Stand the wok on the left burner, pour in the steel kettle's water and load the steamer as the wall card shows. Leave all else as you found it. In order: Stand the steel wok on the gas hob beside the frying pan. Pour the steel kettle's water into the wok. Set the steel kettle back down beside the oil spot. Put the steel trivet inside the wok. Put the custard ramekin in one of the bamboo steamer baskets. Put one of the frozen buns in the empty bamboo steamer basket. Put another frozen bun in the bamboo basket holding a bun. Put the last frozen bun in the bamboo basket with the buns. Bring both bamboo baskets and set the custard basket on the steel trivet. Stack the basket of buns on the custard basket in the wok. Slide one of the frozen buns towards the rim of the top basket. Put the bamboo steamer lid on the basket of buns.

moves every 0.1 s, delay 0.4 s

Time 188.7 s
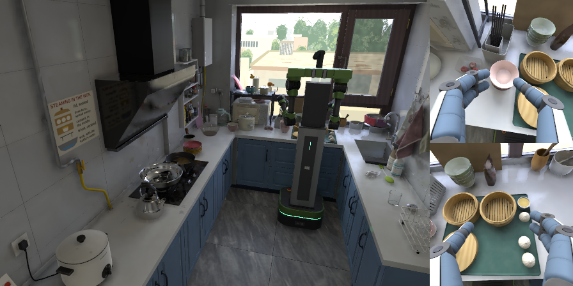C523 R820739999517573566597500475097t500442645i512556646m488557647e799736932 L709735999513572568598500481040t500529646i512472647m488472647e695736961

hold
R500503499e500503500 L500503499e500503500
R500510498e500511500 L500510498e500511500
R500519498e500520500 L500519498e500520499
R500526498e500525499 L500526498e500525499
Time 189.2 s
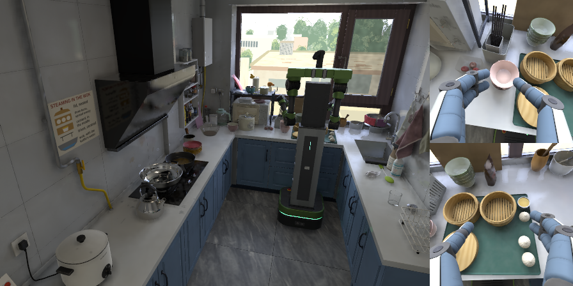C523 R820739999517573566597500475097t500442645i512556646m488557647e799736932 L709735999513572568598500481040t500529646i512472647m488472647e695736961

R500529499e500527499 L500529499e500527499
R500527499e500527500 L500527499e500527500
R500519499e501523502 L500519499e500523502
hold
hold
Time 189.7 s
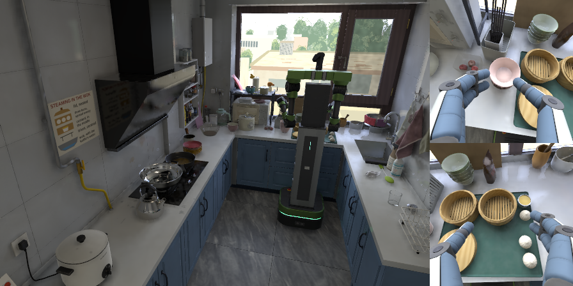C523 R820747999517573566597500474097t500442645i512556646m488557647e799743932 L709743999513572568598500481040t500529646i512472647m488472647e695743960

hold
R499501499
hold
hold
R505502503499503501500t500503500i500497500m500497500
